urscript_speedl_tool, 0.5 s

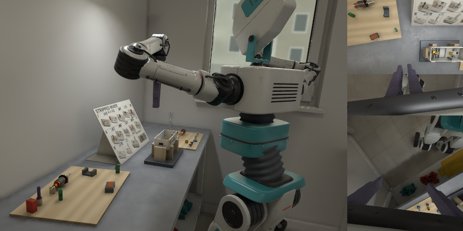R 457 178 1398, 0 100 0, -82 0 -58, 128. L -65 162 1029, 0 100 0, 9 0 100, 15. Base. Camera 486, 1 20 98, 100 -6 0

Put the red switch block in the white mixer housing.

speedl(in_tool([0.000, 0.000, 0.000, 0.00, 0.00, 0.00]), a=5) # right
rq_move(0) # right
speedl(in_tool([0.103, -0.033, 0.055, 0.00, 0.00, 0.00]), a=5) # left
rq_move(207) # left
set_base([0.000, 0.000, 0.000])
